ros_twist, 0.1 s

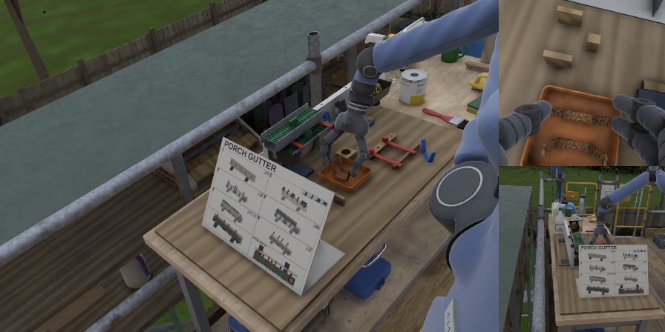R 281 -829 94, 30 35 -89, 84 -54 7, 75, tips 0 -49 177, 15 48 178, -15 49 178. Base. Camera 348 389 1050, 15 -78 -61, -99 -9 -13

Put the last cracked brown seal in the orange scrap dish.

twist: {linear: {x: -0.001, y: 0.004, z: -0.030}, angular: {x: 0.00, y: 0.00, z: 0.00}}
gripper: {position: 0.074}
thumb: {thumb_x: 0.000, thumb_y: 0.000, thumb_z: 0.000}
index: {index_x: 0.000, index_y: 0.000, index_z: 0.000}
middle: {middle_x: 0.000, middle_y: 0.000, middle_z: 0.000}
cmd_vel: {linear: {x: 0.000, y: 0.000}, angular: {z: 0.00}}
